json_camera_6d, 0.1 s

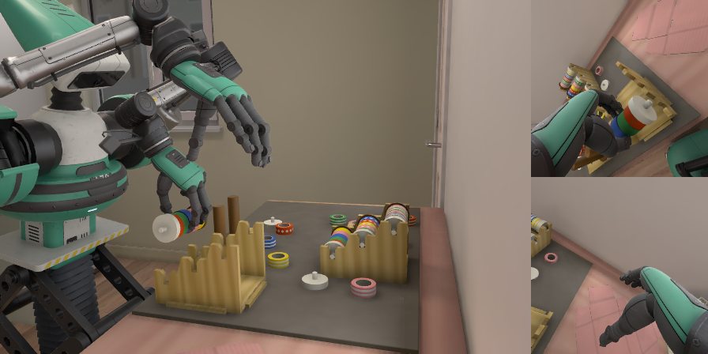R -55 -32 669, 4 98 20, 91 5 -41, 96, tips 15 -12 123, 21 106 124, 4 106 125, -13 107 122, -28 104 102. L -163 80 901, -7 89 46, -92 -23 30, 39, tips 14 -20 124, 24 -74 126, 6 -73 125, -10 -42 56, -22 -41 51. Base. Camera 1260, -4 -98 -20
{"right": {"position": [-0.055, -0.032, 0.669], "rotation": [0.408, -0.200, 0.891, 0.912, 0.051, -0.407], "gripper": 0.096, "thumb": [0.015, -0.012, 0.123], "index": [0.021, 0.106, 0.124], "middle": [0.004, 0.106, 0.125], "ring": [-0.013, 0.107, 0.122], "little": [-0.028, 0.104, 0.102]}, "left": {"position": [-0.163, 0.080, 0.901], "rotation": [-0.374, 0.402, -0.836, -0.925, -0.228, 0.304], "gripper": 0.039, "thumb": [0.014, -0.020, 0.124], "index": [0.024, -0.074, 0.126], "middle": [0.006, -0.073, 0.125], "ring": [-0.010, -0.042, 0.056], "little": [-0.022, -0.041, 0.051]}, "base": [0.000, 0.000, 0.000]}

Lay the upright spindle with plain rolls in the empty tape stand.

{"right": {"position": [-0.055, -0.032, 0.669], "rotation": [0.408, -0.200, 0.891, 0.912, 0.050, -0.407], "gripper": 0.096, "thumb": [0.015, -0.012, 0.123], "index": [0.021, 0.106, 0.124], "middle": [0.004, 0.106, 0.125], "ring": [-0.013, 0.107, 0.122], "little": [-0.028, 0.104, 0.102]}, "left": {"position": [-0.162, 0.112, 0.906], "rotation": [-0.350, 0.443, -0.826, -0.936, -0.206, 0.286], "gripper": 0.024, "thumb": [0.018, -0.051, 0.114], "index": [0.022, -0.055, 0.121], "middle": [0.005, -0.057, 0.119], "ring": [-0.011, -0.042, 0.056], "little": [-0.021, -0.041, 0.051]}, "base": [0.000, 0.000, 0.000]}
